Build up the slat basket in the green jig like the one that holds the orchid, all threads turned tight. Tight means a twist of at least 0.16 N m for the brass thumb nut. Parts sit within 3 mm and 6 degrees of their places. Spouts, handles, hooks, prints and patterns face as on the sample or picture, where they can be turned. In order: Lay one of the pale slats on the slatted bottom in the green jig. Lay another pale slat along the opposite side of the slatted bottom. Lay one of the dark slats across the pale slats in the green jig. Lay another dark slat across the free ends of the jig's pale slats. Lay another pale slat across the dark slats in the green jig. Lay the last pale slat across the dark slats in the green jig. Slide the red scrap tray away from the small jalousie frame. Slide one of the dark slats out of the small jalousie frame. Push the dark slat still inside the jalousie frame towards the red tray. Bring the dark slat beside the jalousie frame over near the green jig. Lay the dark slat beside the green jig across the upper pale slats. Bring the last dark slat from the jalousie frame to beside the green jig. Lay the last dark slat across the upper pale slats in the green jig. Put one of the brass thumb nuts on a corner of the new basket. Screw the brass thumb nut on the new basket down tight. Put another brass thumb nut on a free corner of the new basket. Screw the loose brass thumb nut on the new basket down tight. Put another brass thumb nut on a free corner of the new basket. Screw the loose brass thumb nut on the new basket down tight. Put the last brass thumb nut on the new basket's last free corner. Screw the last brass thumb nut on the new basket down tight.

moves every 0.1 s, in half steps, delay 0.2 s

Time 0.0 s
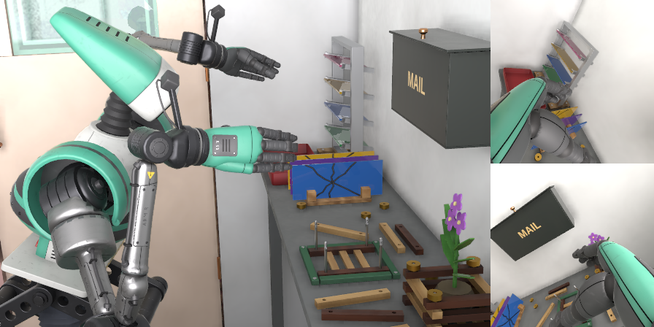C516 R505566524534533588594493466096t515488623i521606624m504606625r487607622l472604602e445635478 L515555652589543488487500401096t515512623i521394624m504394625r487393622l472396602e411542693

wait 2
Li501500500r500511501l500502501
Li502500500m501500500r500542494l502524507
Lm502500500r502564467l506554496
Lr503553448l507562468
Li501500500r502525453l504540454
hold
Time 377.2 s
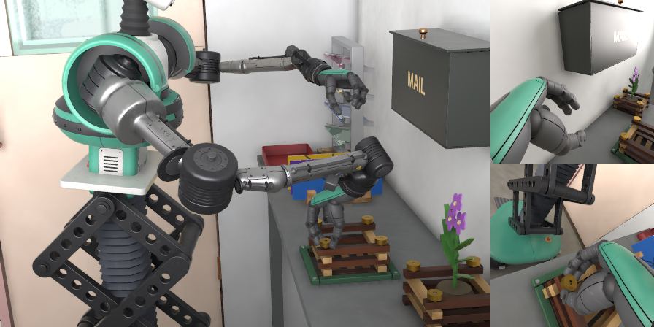C516 R537630561499600499443500582018t515531624i524564625m507565625r490540563l479539556e478578508 L560578648506571430417543536032t515477624i524429625m506430625r490460566l479461559e467564735

R500500498500610500500r500500497l500500498
R500500498500608500500e426472450
R500500498500604498500r500501498l500501498
R498500500502600498500
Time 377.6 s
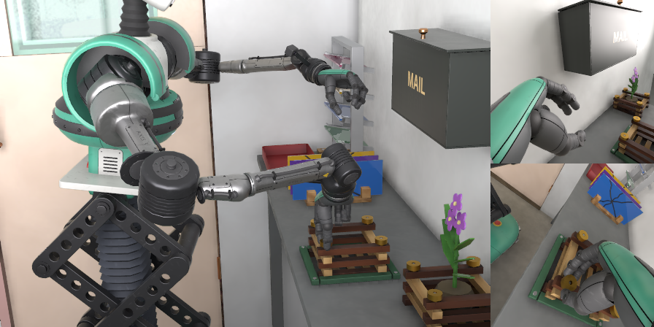C516 R537630560499600499517502599018t515531624i524564625m507565625r490540559l479540554e461575497 L560578648506571430417543536032t515477624i524429625m506430625r490460566l479461559e467564735

R498500500502596498500e455504488
R498500502500596500500r500501499l500501498e460546511
R498500500500602500500e472568527
R498500498500608500500
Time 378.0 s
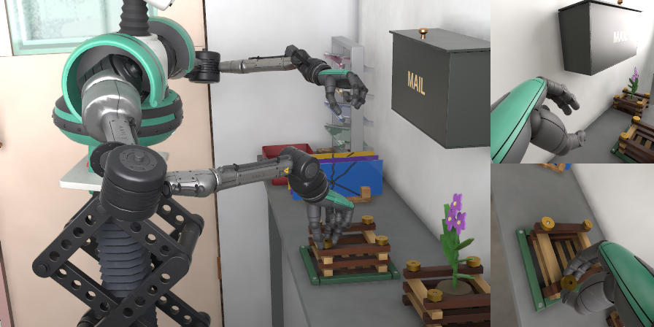C516 R536630561499600500578501563018t515531624i524564625m507565625r490541558l478541552e452576494 L560578648506571430417543536032t515477624i524429625m506430625r490460566l479461559e467564735

R500500498498612500500i499496498m499493497r499501499
R500500500498610500500
R498500500498600500500
R498498500498580500500t500507498i499497499m500496498
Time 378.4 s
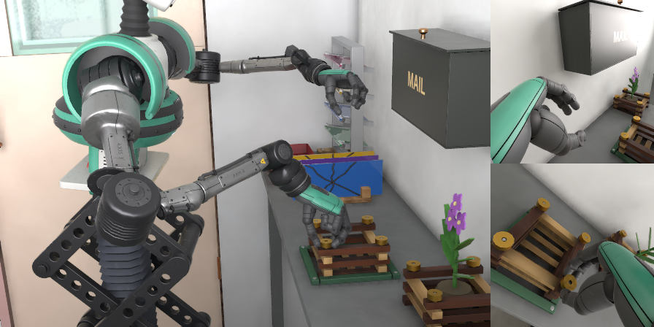C516 R536630561500600500600500490018t516531624i524564625m506565625r490542557l478542551e452592504 L560578649506571430417543536032t515477624i524429625m506430625r490460566l479461559e467564735

R500498500498548500500t500502500i500499500m500499500
R502498500500512502500t500499500i500500501m500501500
R502498498500466502500t500499500i500501500m500502500
R500500498500430500500t500498500i500502500m500502500e472450438
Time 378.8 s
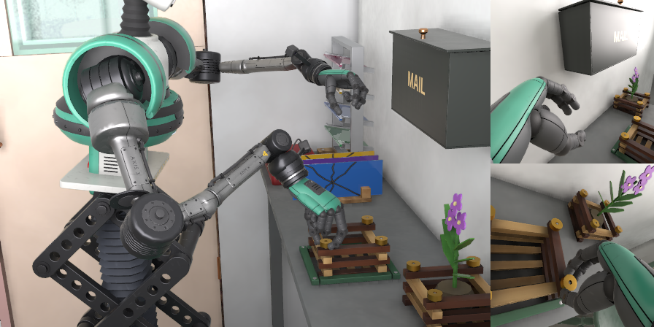C516 R536630561500600500584500445020t516530624i524565625m506565625r490542556l478542551e457599514 L560578649506571430417543536032t515477624i524429625m506430625r490460566l479461559e467564735

R498500500500406500500t500498500i500503500m500503500
R498500500500394500500i500503500
R500500502502390500500t499498500r500500502l500499501
R500498500502392500500t499498500r501497503l501498505
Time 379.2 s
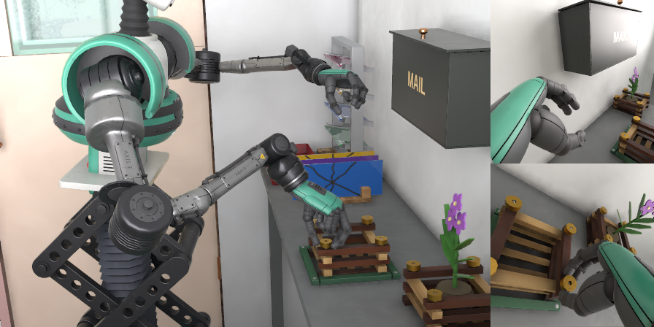C516 R536631561499600499600501504025t516527624i524568625m506568625r490542556l478542551e451587501 L560578648506571430417543536032t515477624i524429625m506430625r490460566l479461559e467564735

R500498500502396498500r500499506l500499504e512442469
R502496498504400499500r500499504l501498504
R502496498502400500500r500500503l500499504
R502496500502398500500r500500502l501499504
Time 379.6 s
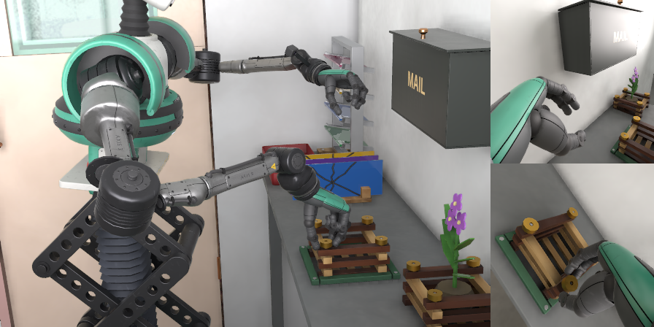C516 R536631561499600498570502572028t515526624i524569625m506568625r490540561l478540555e453576494 L560578648506571430417543536032t515477624i524429625m506430625r490460566l479461559e467564735

R502498500502394500500r500500502
R500498502504392501500t500501500r500500504l501500502
R500498502502396500500t500505500i500496500m500495500r500500503l500500501
R502498500500408500500
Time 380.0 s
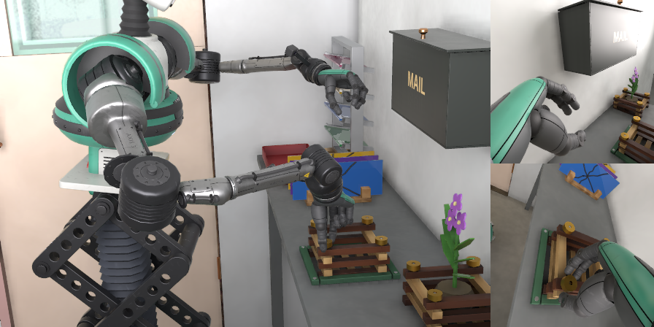C516 R536631561500600499501501600028t515525624i524569625m506568625r490540564l479539559e465580501 L560578648506571430417543536032t515477624i524429625m506430625r490460566l479461559e467564735

R502498500500438502500t500505500i500496500
R500498500500472502500t499500500i500495500m500495500
Rm500499500
Rt499503499i499500500
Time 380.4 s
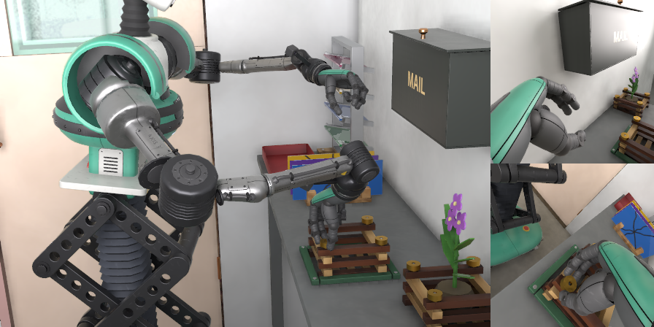C516 R537630561499600500455500589021t516528625i524564625m506564625r490540566l479539559e476581509 L560578648506571430417543536032t515477624i524429625m506430625r490460566l479461559e467564735

Rt500508498i499499499m500499499r500500499
R500500498500520500500t501513497i499497499m500496498r500500497l501500497
R500500500500552500500t500510498
R500500500500582500500r500500497
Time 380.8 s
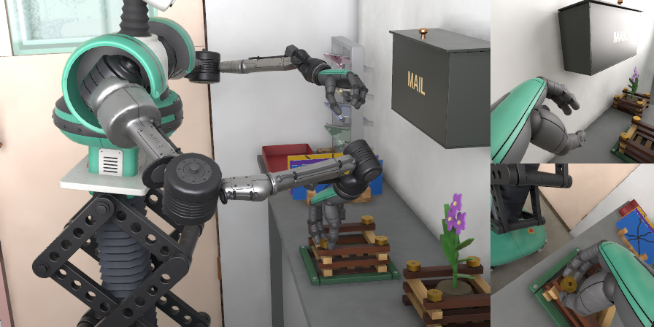C516 R537630561499600499460500592019t516529624i523564625m506564625r490540565l479539559e475581508 L560578648506571430417543536032t515477624i524429625m506430625r490460566l479461559e467564735

R498500500500600498500r500500497l501500497e424484448
R498500500500606498500t501510497m500495498
R500500500500606500500t501511497i499495498r500500497
R500500500500604500500m500494498r500500497l500500498e443490474
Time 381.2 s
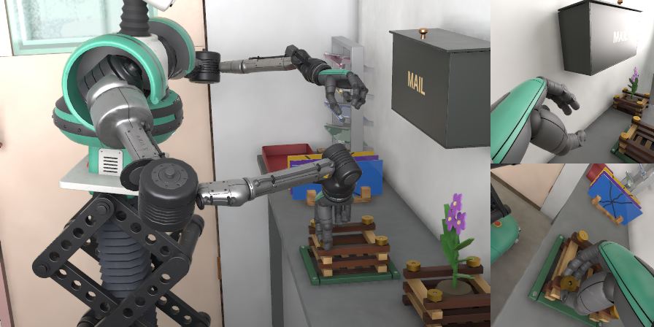C516 R536630561499600499526501597019t515530624i524564626m506564625r490540561l479539555e460578498 L560578648506571430417543536032t515477624i524429625m506430625r490460566l479461559e467564735

R500500502500602498500t502511497l500500498e446528499
R500500502502606498500r500501497l500501498e452560524
R500500500502610500500m499494498
R500500498500612500500
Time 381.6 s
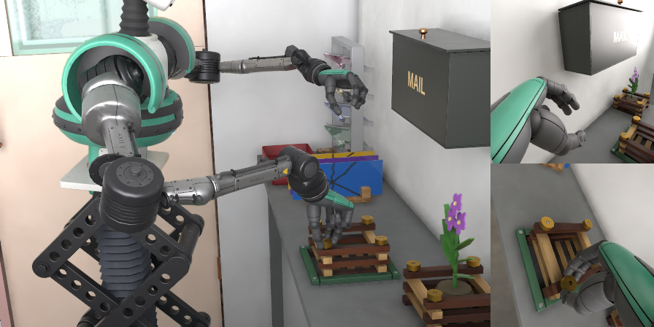C516 R536631561499600499580501561018t515530624i523564625m507564625r490540559l479539553e449583497 L560578648506571430417543536032t515477624i524429625m506430625r490460566l479461559e467564735

R500500498498612500500r499501499l500501499
R500500498498606500500
R498500500498594502500
R498500500498572502500t500506498i500497499m500497499
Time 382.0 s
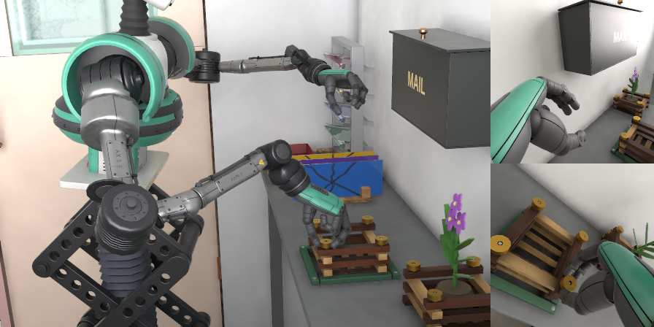C516 R536630561500600501599500485018t516530624i524564625m506563625r490541557l479540552e450597510 L560578649506571430417543536032t515477624i524429625m506430625r490460566l479461559e467564735

R500500500498540502500t500501500i500499500m500499500r501500500
R500498502498498500500t500499500i500501500m500501500
R500500500500454500500t500499500i500502500m500502500
R498500500500420502500t500498500i500503500m500503500
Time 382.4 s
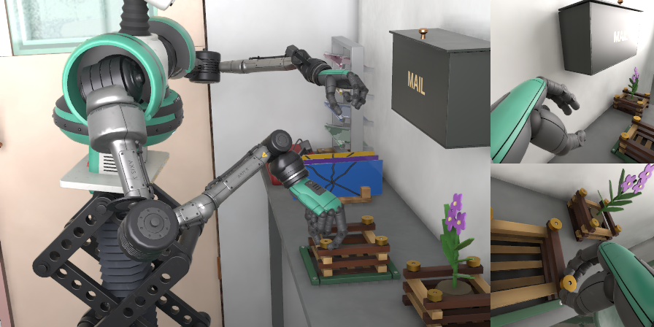C516 R537630561500600500584500446020t516529625i524565625m506563625r490541557l479541551e454603518 L560578649506571430417543536032t515477624i524429625m506430625r490460566l479461559e467564735

R498500500500400500500t499497500i500503500m500503500
R498500500500392500500m500503500
R500498502502390500500t500497500i500501500m500503500r499499501l500499501
R500498500502390500500t499498500m500502500r499500503l500499503
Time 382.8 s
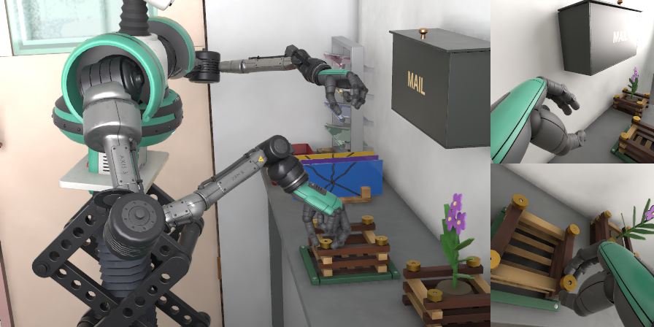C516 R536631561499600499599501512026t516526625i524568625m506567625r491541557l479541551e448591503 L560578648506571430417543536032t515477624i524429625m506430625r490460566l479461559e467564735

R500498498502392500500t499499500r500499504
R502498498502394500500r500500507l500499506
R504496501504392501500
R502496502504390501500
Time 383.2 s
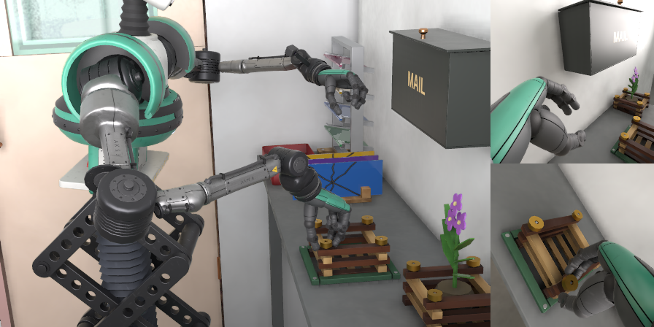C516 R536631561499600498569502572029t516525625i524568625m506569625r490540560l478540554e452582497 L560578648506571430417543536032t515477624i524429625m506430625r490460566l479461559e467564735

R500498502504388501500r500500502l501500502
R500498502502388500500
R500498502500390500500r500500501
R502498502500394500500t500505500i500496500m500496500
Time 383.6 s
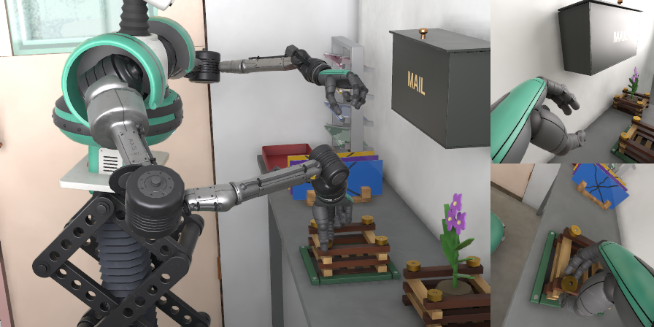C516 R536631561500600499496501600029t515525625i524568625m506569625r490540565l479539559e467584505 L560578648506571430417543536032t515477624i524429625m506430625r490460566l479461559e467564735

R502498500500404502500t500506500m500495500
R502498500500426502500i500496500e556482538
R500498500498462502500t499500500i500496500m500495500
R500498500498488500500i500496500m500495500
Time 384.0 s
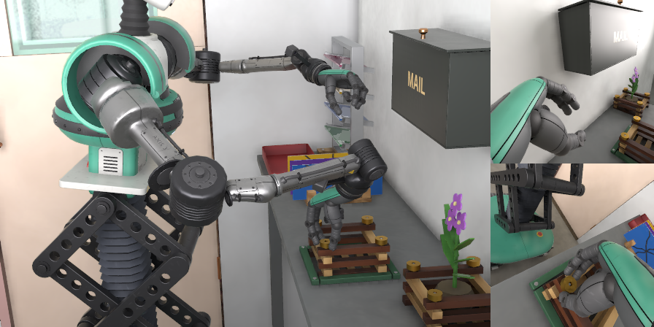C516 R537631561500600500431500572022t516528625i524565625m506565625r490540566l479539559e482582515 L560578648506571430417543536032t515477624i524429625m506430625r490460566l479461559e467564735

Ri500495500m500500499
R500500500500500500500t499503499i499500500m500499499
R500500500500512500500t500508498i499499499m500497498r500500499
R500500500500542500500t501512497i499497498m500494498r500500497l500500498
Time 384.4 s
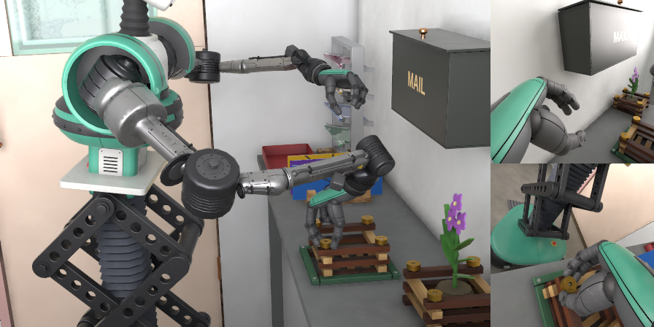C516 R537630561500600499424500565020t516527625i524562626m506563626r490540566l479539559e483581516 L560578648506571430417543536032t515477624i524429625m506430625r490460566l479461559e467564735

R500500500500572500500t500509498m500495499
R500498500500594500500r500500497l501500497
R500498500500606500500r500500497e419500441
R500500498502610498500t501509498m500494498l501501498
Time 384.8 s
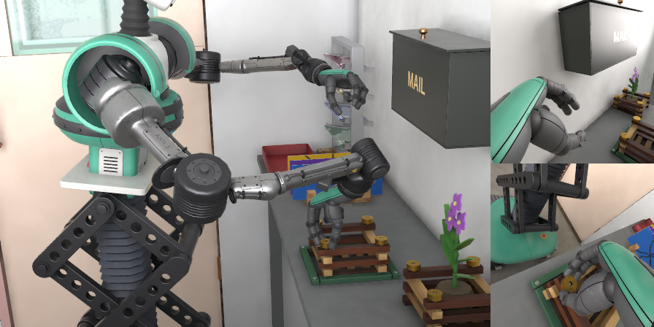C516 R537631561499600499461501592018t515529624i524562625m506563626r490540563l479539557e474583509 L560578648506571430417543536032t515477624i524429625m506430625r490460566l479461559e467564735

R498500498502610498500t501510497i499496499r500500497l500500498
R498500498500610500500t501511497i499495499m500493497r500500497l500500498
R498500500500608500500l500500498e436488469
R498500500500606498500r500501497l500501498e440522496
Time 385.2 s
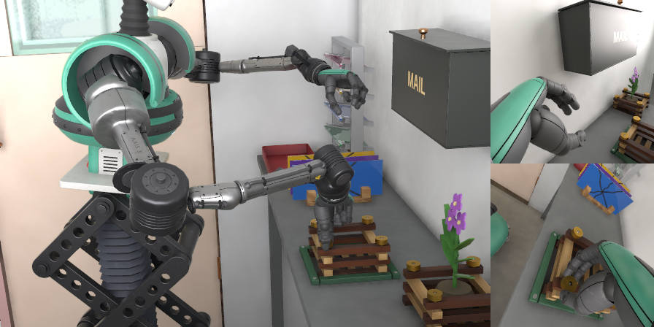C516 R537631561499600499530501595018t516530624i524563625m506564626r490540560l479539555e457581498 L560578648506571430417543536032t515477624i524429625m506430625r490460566l479461559e467564735

R498500500500606498500l500501498e451544516
R498500498500608500500
R498500498498610500500
R500500498498612500500r499501499l500501499
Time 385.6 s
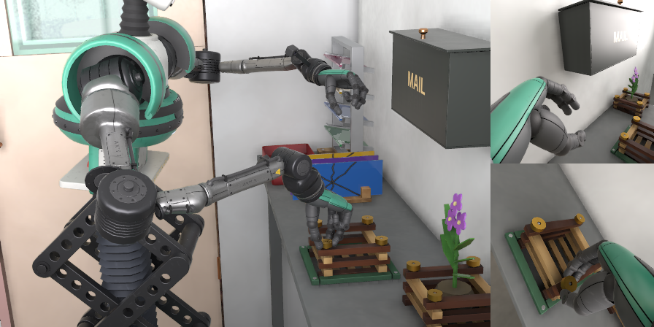C516 R536631561499600500588501547018t515530624i524563625m506564625r491541557l479540552e447587500 L560578648506571430417543536032t515477624i524429625m506430625r490460566l479461559e467564735

R498500498498608500500
R498498498498598500500
R498498500498578502500t500507498i499496499m500495498
R500498500498546502500t500502500i500499500m500499500
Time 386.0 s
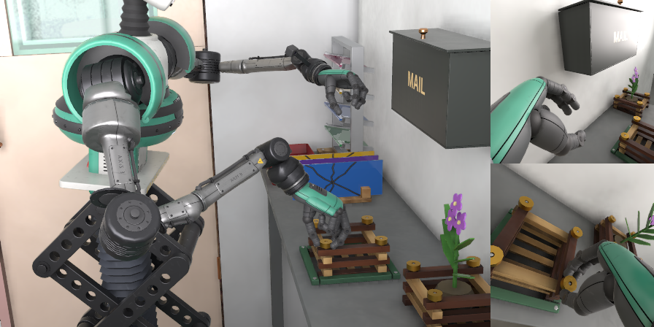C516 R536630561500600501593500463018t516530624i524563625m506563625r490542556l478541551e450602515 L560578649506571430417543536032t515477624i524429625m506430625r490460566l479461559e467564735

R500498500498508502500t499499500i500501500m500501500
R498498500498462500500t500499500i500502500m500502500
R498500500500426500500t500499500i500503500m500502500
R498500500500402500500t500498500i500503500m500503500
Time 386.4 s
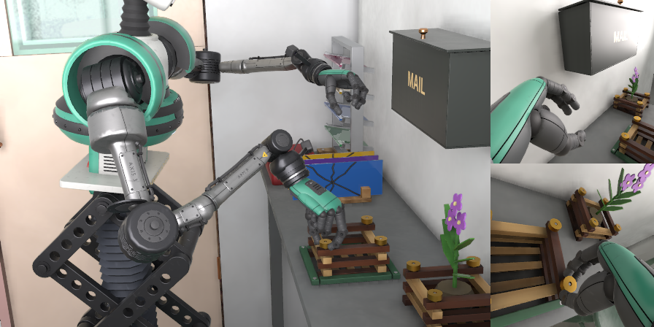C516 R537630561500600500587500450020t516528625i524564625m506564626r490542556l478541551e452603517 L560578648506571430417543536032t515477624i524429625m506430625r490460566l479461559e467564735

R498500500500392500500t499497500i500503500m500503500
R500498502502388500500m500503500
R500498500502388500500t500499500r500499501l500499501
R500498500502392500500i500501500r500499504l500500503
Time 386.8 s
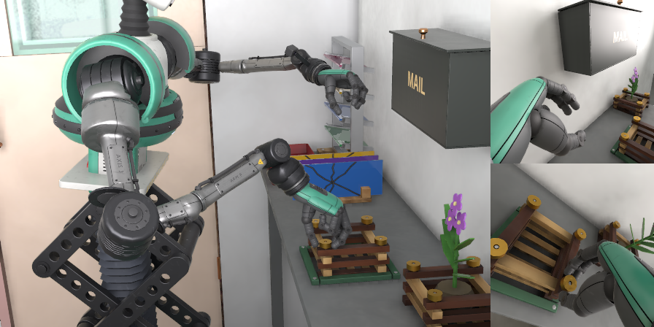C516 R536631561499600499598501518026t516526625i524567625m507567626r490542556l478541551e447590502 L560578648506571430417543536032t515477624i524429625m506430625r490460566l479461559e467564735

R502498498502394500500t499500500l500499503
R502498498504392501500r500499507l501499506
R502498500504388501500
R502496502504388499500r500500504l501499504
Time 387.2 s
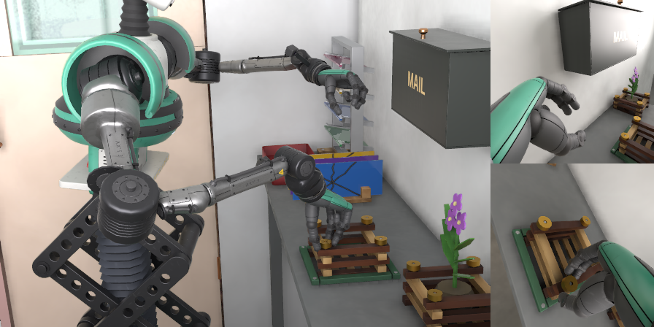C516 R536631561499600498557503582028t516525625i524568625m507569626r490541560l478541554e455583499 L560578648506571430417543536032t515477624i524429625m506430625r490460566l479461559e467564735

R502496502502392500500t500504500i500496500m500496500r500500503l500499502
R500498502502402500500t500506500i500495500m500494500
R500498500502418500500i500495500r500500501l500500501
R500498500500454500500t500501500i500495500m500494500
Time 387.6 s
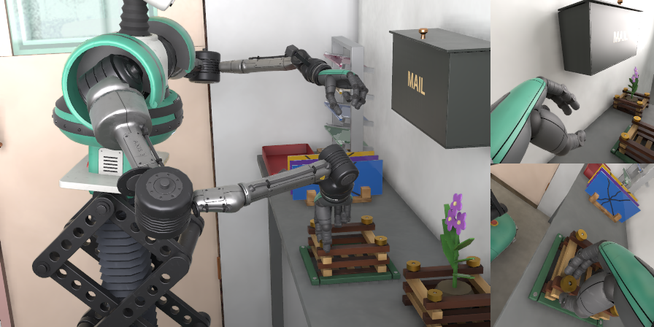C516 R536631561500600499482501598025t515527625i524567626m507567626r490540565l479539559e470585508 L560578648506571430417543536032t515477624i524429625m506430625r490460566l479461559e467564735

R500498500500484500500t500502499i500499499m500498499
Rt499506498i499497499m500497498
Rt500511497i499496499m500496498r500500497l501500498
R500498500500508500500t500514497i499494499m499494498
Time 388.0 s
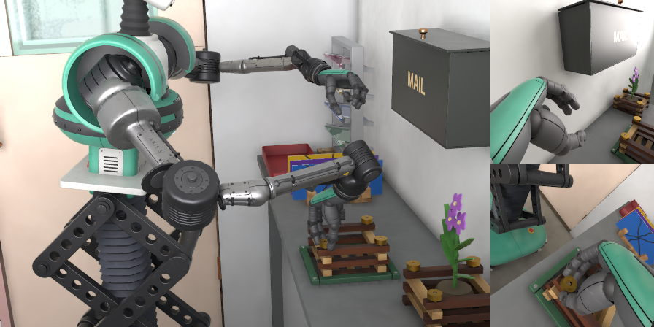C516 R536631561500600500454500589020t516528625i524564625m507563626r490540566l478539560e475584511 L560578648506571430417543536032t515477624i524429625m506430625r490460566l479461559e467564735

R500498502498536500500t500512497m499494498r500500497l501501497
R500500502498568500500t500512497m499493497r500500497l501500497
R500500500500592500500t500510497i499496498m500494497r500500497
R500500498502604500500t501508498i500497499m500495498r500500497l500500498
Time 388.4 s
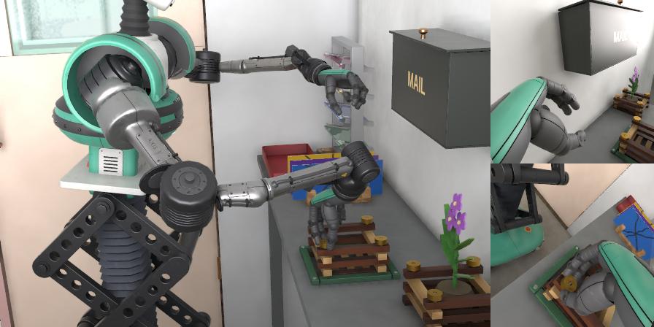C516 R537631561500600499471501596018t515530624i524563626m506564626r490540563l479540557e469585507 L560578648506571430417543536032t515477624i524429625m506430625r490460566l479461559e467564735

R500498498502608500500t501509498r500500497l500500498
R500498500500608500500t501510498i499496499m500494498l500500498
R500500502500606498500t501511497i499495498m500493497r500501497l500501498e442498482
R498500500500606498500i499494498l500501498e451524504
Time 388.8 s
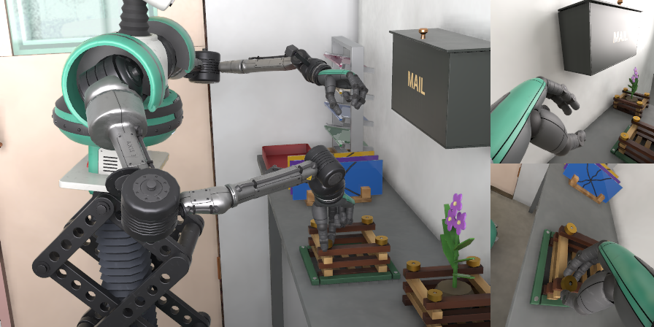C516 R537631561499600499544501590018t515530624i524563625m506564626r490540559l479539554e454583499 L560578648506571430417543536032t515477624i524429625m506430625r490460566l479461559e467564735

R498500500500608500500t501512497
R500500500500610500500r500501499l500501499
R500498498500612500500t502511497l500501499
R500498498500610500500
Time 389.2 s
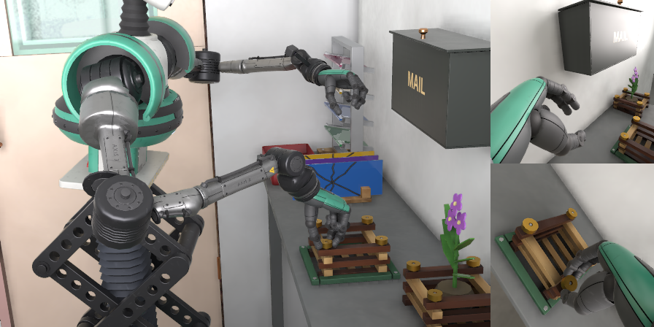C516 R536631561499600500597501524018t515530624i524563625m507564625r490541557l478541552e447591503 L560578648506571430417543536032t515477624i524429625m506430625r490460566l479461559e467564735

R500498498498600500500r499502499
R498498500498584500500t500508498i499496499m500494498r500501499
R498498500498552500500t500503500i500499500m500498500r500499500
R500498500498516502500t500499500i500501500m500501500r500499501
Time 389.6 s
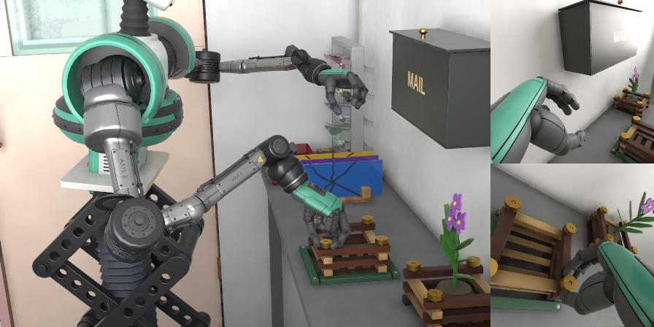C516 R537631561500600501592500460018t516530624i524563625m507564625r490542556l478541551e451604518 L560578649506571430417543536032t515477624i524429625m506430625r490460566l479461559e467564735

R500498500498470502500t500499500i500501500m500501500
R500500500500432500500t500498500i500502500m500502500
R500500500500406500500t500498500i500503500m500503500
R498500500500394500500t500497500i500504500m500504500
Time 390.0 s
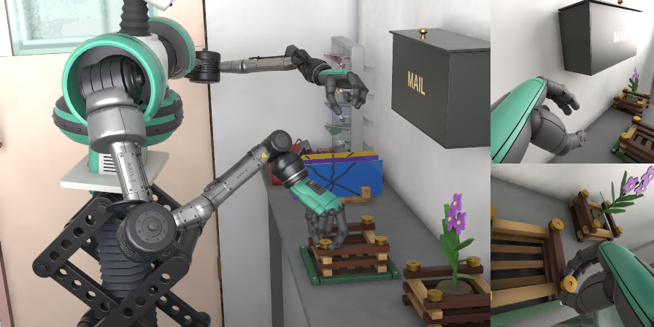C516 R537630561499600500592500460022t516528625i524565625m507565626r490541557l478541551e450602515 L560578648506571430417543536032t515477624i524429625m506430625r490460566l479461559e467564735

R498498500502388500500t500497500i500503500r500500501l500499501
R500498500502388500500r500499504
R502496500502390498500l501498505
R500498500502392498500t499500500i499500500r500501505l501499504
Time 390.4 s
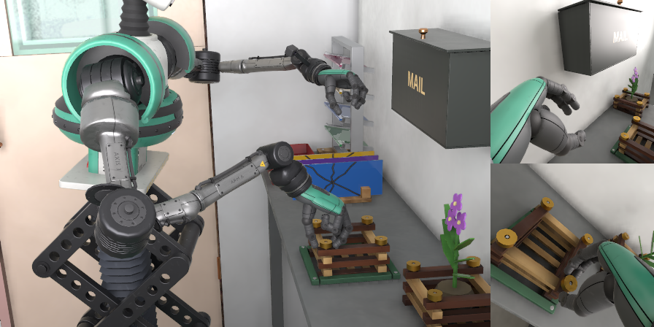C516 R536631561498600499594502534028t516525625i524569625m507569626r490541557l478541552e448588501 L560578648506571430417543536032t515477624i524429625m506430625r490460566l479461559e467564735

R500498498504392501500r500500505
R502498500504390501500r500500504l500500502
R502498502504390501500r500499503
R502498502502390500500t500504499i500498500m500497499l500500504
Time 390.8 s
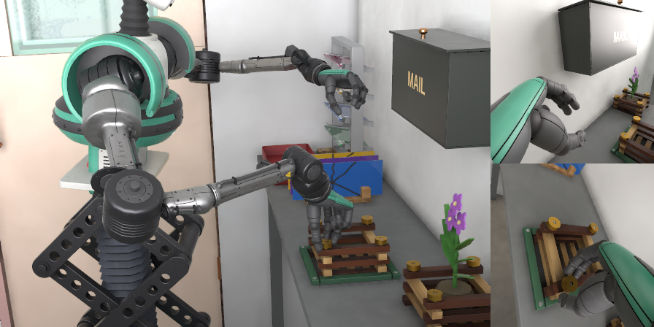C516 R536631561499600499533502595029t515525625i524569625m507569626r490540564l479540556e457584501 L560578648506571430417543536032t515477624i524429625m506430625r490460566l479461559e467564735

R502496500502400500500t500507499i500495500m500494499r500500501
R502496500500414500500
R500498500500446500500t500499500i500495500m500495500
Ri500495500m499500500
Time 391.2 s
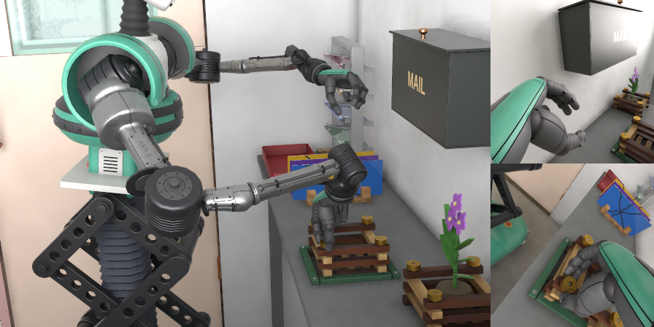C516 R537631561500600500469500595022t515528624i523566625m507566625r490540566l478539560e473585510 L560578648506571430417543536032t515477624i524429625m506430625r490460566l479461559e467564735

Rt500504499i500498499m499499499l500500499
Rt500509498i499497499m499498499r500500498l501500498
R500500500500504500500t500508499r500500497l501500497
R500500500500530500500t500505499
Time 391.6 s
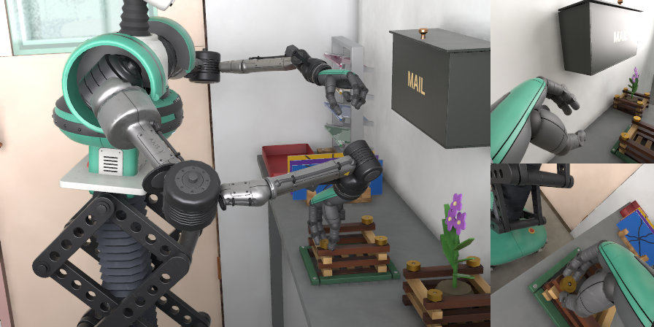C516 R537631561500600500454500589020t515528624i524563626m506564625r490540566l478540559e475585511 L560578649506571430417543536032t515477624i524429625m506430625r490460566l479461559e467564735

R500500500500562500500t501505499i500496499r500500497l500500498
R500500500500588500500t501507498m500498499r500500497l500500498
R500500500500602500500l500500498
R500500498500608500500t501509498i499495498m500496499r500500497l501501498
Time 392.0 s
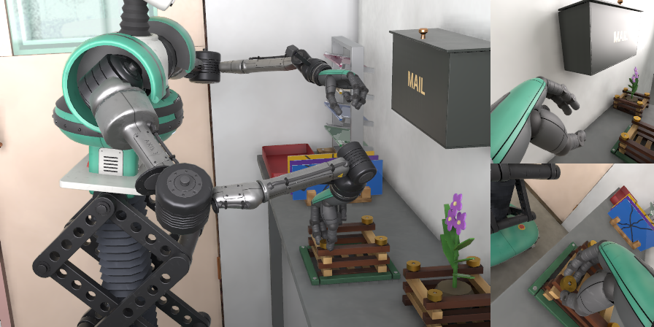C516 R537631561499600499483501598019t515529624i524564626m506563625r490540562l479540557e466586506 L560578648506571430417543536032t515477624i524429625m506430625r490460566l479461559e467564735

R500500498500608500500t501510498i499494498l501501498
R500500500500608498500i499493498m500495499r500501497l500501498
R500500500502606498500t501510497m500495498l500500498
R500500500502606498500l500500498
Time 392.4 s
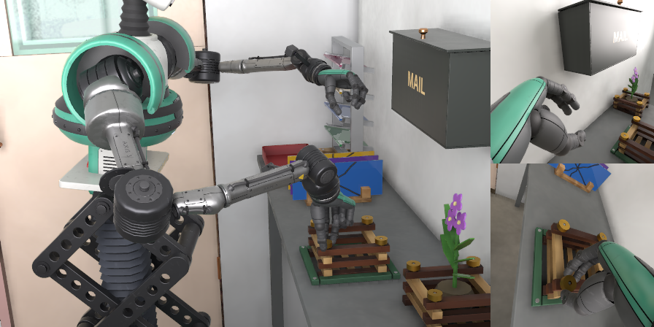C516 R537631561499600499557502582018t515530624i524564625m506563625r490540559l479541554e452583498 L560578648506571430417543536032t515477624i524429625m506430625r490460566l479461559e467564735

R500500500500610500500t502511497r499501498l500501498
R500500500500612500500
R500498500500612500500
R498498500498602500500r500502499
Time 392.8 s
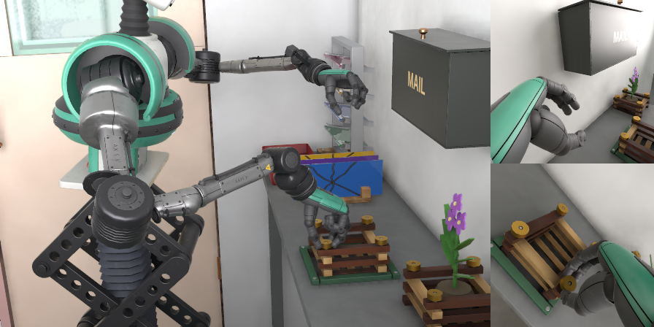C516 R536631561499600500598501518018t515530624i524563625m506563625r490541557l479541551e448592503 L560578648506571430417543536032t515477624i524429625m506430625r490460566l479461559e467564735

R498498500498588500500t502509498i499494499m500496499r500501500
R500498500498558502500t501504499i499498499m500498499
R500498502498526502500t499500500i500500499m500501500r500499500
R500500502500480502500t500499500i500501500r500499500
